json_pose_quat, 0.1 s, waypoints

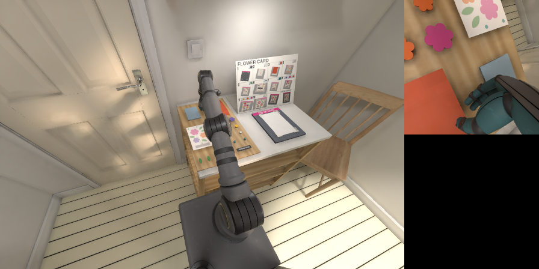R 643 -108 47, 31 -59 -75, -12 75 -65, 22, tips 13 22 104, 18 57 106, 4 57 105. Base. Head -18 50. Camera 13 135 579, 61 -20 -77, -31 -95 0
{"arm": {"position": [0.643, -0.108, 0.047], "rotation": [0.128, -0.113, 0.927, -0.332], "gripper": 0.022, "thumb": [0.013, 0.022, 0.104], "index": [0.018, 0.057, 0.106], "middle": [0.004, 0.057, 0.105]}, "base": [0.000, 0.000, 0.000], "head": [-0.313, 0.873]}

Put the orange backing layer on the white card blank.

{"arm": {"position": [0.642, -0.119, 0.031], "rotation": [0.120, -0.115, 0.926, -0.340], "gripper": 0.023, "index": [0.017, 0.057, 0.105], "middle": [0.003, 0.057, 0.105]}, "head": [-0.311, 0.873]}
